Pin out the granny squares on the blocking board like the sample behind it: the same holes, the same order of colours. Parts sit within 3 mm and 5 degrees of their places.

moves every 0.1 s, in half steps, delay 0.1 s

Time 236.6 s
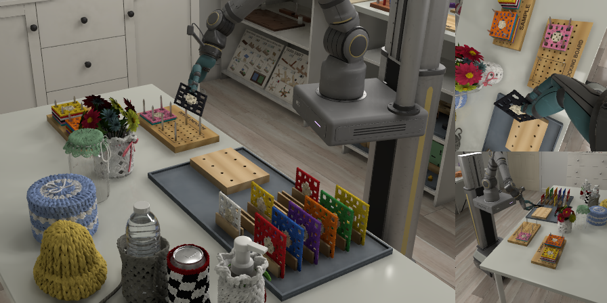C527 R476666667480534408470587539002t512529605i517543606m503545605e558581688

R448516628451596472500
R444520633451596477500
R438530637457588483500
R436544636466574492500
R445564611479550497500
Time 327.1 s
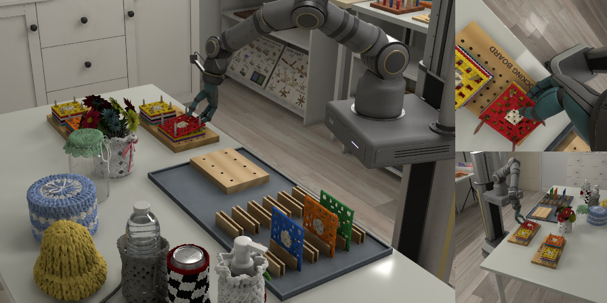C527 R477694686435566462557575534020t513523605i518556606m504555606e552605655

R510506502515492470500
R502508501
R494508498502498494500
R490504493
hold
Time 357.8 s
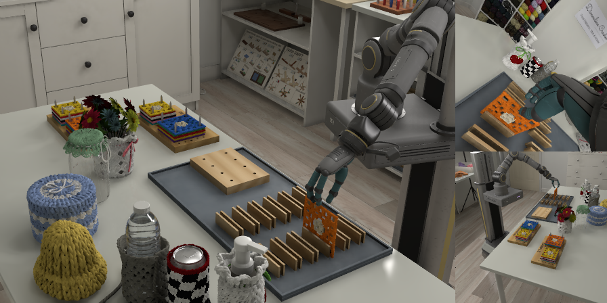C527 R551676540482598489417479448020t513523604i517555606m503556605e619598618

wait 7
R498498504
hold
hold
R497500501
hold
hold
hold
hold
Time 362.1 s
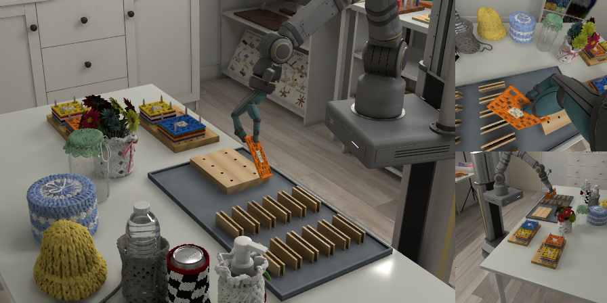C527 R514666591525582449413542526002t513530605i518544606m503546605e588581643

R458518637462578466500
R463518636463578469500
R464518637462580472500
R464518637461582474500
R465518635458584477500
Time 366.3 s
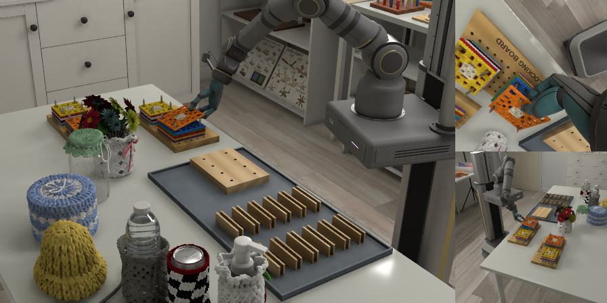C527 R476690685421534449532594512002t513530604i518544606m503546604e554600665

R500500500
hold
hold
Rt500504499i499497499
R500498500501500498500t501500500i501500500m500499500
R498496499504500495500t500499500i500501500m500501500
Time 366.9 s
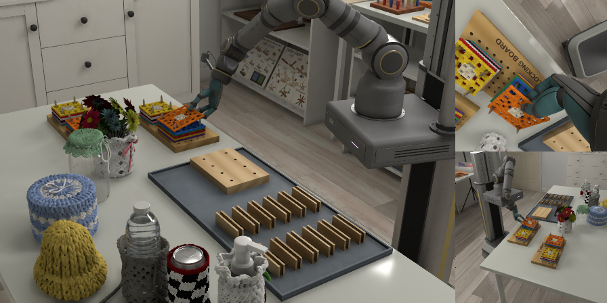C527 R476690685421535450533594513002t513530604i518544606m503546605e554600664

R496494498507500488500t500499500i500502500m500502500
R494492498512500481500t500498500i500502500m500503500
R494492498516500474500t500497500i500503500m500504500
R496494498520500469500t500493500i500510500m500508500
R499498502524500465500t500496500e485530459
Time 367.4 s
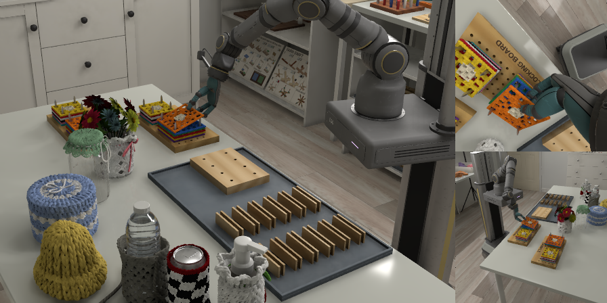C527 R476689685426548453544588520010t513526605i518548606m503550605e554602660

R503500503524500465500
R508504506523500467500
R515504506527494468500i500500499
R519506506528490471500
R514506504522490479500
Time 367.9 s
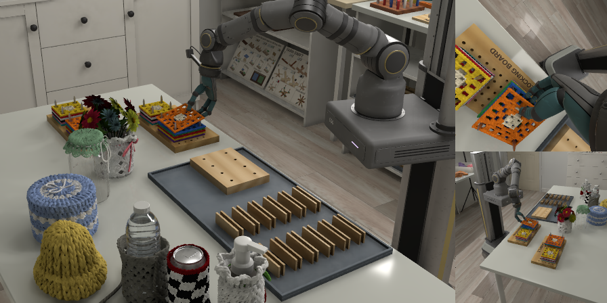C527 R477690686440570462562571533020t513523605i518556606m503556605e551607654

R504508500
R495506496
R490504493
R492502494
hold
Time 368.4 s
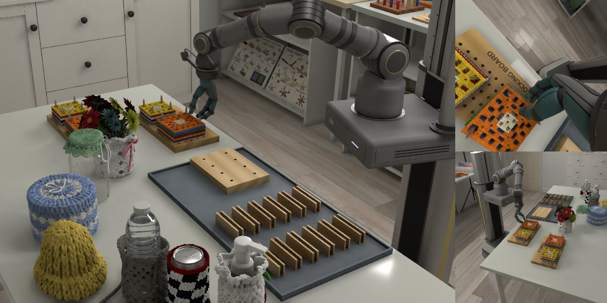C527 R478692686448579467566562542020t513523605i518555605m503556605e550610651

hold
hold
R513484510t500497500i500503500m500503500
R527466518t500492500i500509500m500508500
R537432525t500486500i499514500m500513500
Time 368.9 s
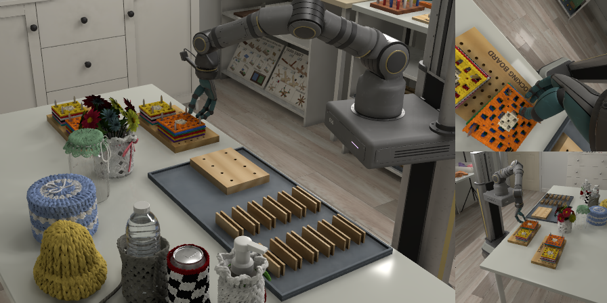C527 R480690687448579466566562542026t513520605i518559605m503559605e551609651

R539406526t500483500i499517500m500516500
R537396525m500513500
R532402521i500507500
R525422517501500498500
R517442512
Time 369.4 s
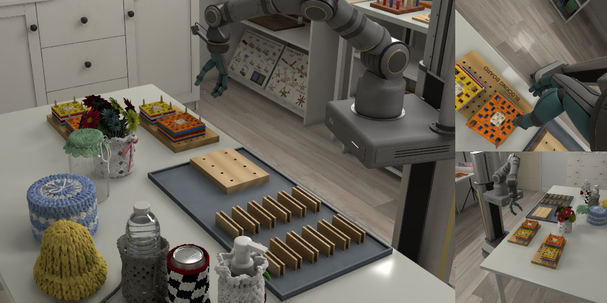C527 R487672691448578467566562542059t513504605i517575605m503575605e558599652

R508468506
R503484503
hold
hold
hold
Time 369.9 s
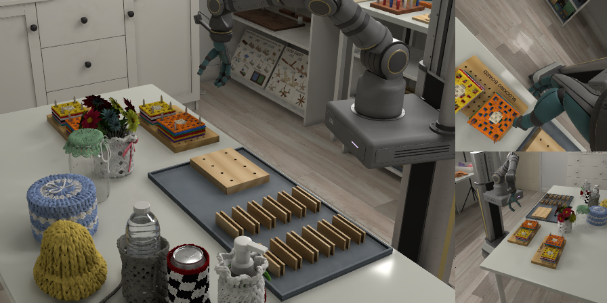C527 R488666692448579467566561543060t513503605i518576605m503576605e560596652

hold
hold
hold
hold
hold
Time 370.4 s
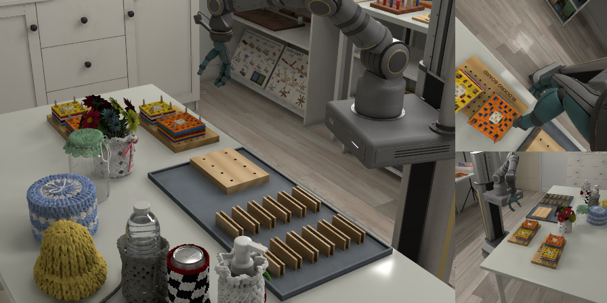C527 R488666692448579467566561543060t513503605i518576605m503576605e560596652

hold
hold
hold
hold
hold
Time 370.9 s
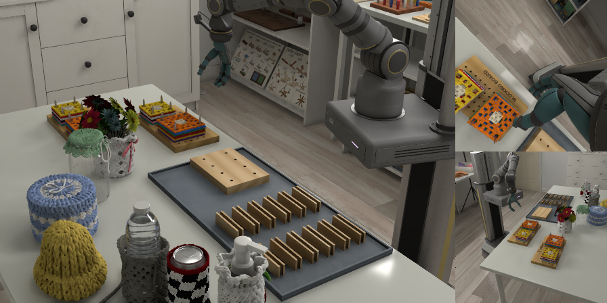C527 R488666692448579467566561543060t513503605i518576605m503576605e560596652

done
